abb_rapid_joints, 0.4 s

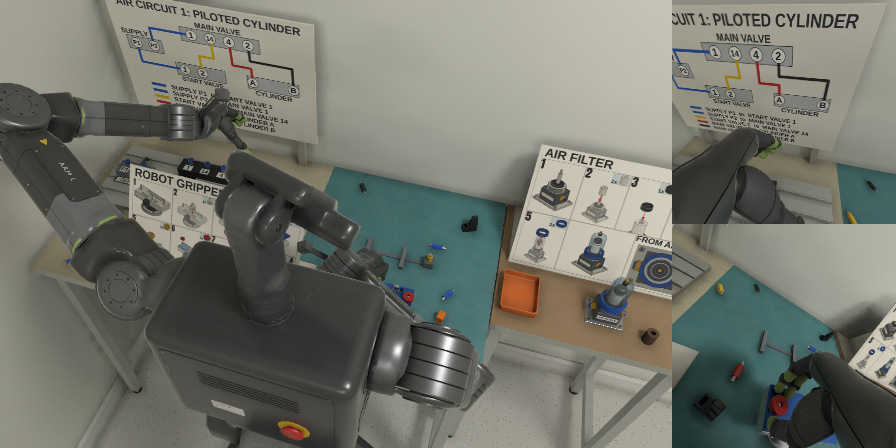R joints 24 15 -61 122 -8 -111 72, 343 -38 83, 0 0 -100, 97 -26 0, 29, tips 15 24 125, 24 68 126, 6 68 125, -10 42 59, -22 41 53. L joints -42 124 22 111 48 -24 125, 531 303 271, 29 -51 -81, -86 -50 0, 96, tips 15 12 123, 21 -106 124, 4 -106 125, -13 -107 122, -28 -104 102. Torso joints 381. Base. Camera -355 -198 1159, 61 19 -77, 30 -95 0
T_ROB_R: MoveAbsJ [24.2,14.8,-60.8,122.0,-8.1,-111.0,72.0], vmax, fine, tool0;
T_ROB_R: g_MoveTo 28.7;
T_ROB_R: Set_thumb [15.1,24.1,124.7];
T_ROB_R: Set_index [24.0,67.9,125.6];
T_ROB_R: Set_middle [5.8,67.7,125.3];
T_ROB_R: Set_ring [-10.4,41.8,58.5];
T_ROB_R: Set_little [-22.2,40.6,52.9];
T_ROB_L: MoveAbsJ [-41.6,123.8,21.6,110.8,48.2,-23.7,124.8], vmax, fine, tool0;
T_ROB_L: g_MoveTo 96.0;
T_ROB_L: Set_thumb [15.0,12.0,123.1];
T_ROB_L: Set_index [21.1,-105.7,124.2];
T_ROB_L: Set_middle [4.0,-106.2,125.3];
T_ROB_L: Set_ring [-12.5,-106.9,121.5];
T_ROB_L: Set_little [-28.1,-104.4,102.2];
Set_torso [380.9];
Set_base [0.0,0.0,0.0];

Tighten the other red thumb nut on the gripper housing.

T_ROB_R: MoveAbsJ [24.4,14.6,-60.6,122.2,-8.0,-111.4,71.8], vmax, fine, tool0;
T_ROB_R: g_MoveTo 29.6;
T_ROB_R: Set_thumb [15.5,24.3,124.7];
T_ROB_R: Set_index [24.0,68.8,125.6];
T_ROB_R: Set_middle [5.8,68.3,125.3];
T_ROB_R: Set_ring [-10.4,40.8,63.5];
T_ROB_R: Set_little [-21.5,39.4,58.2];
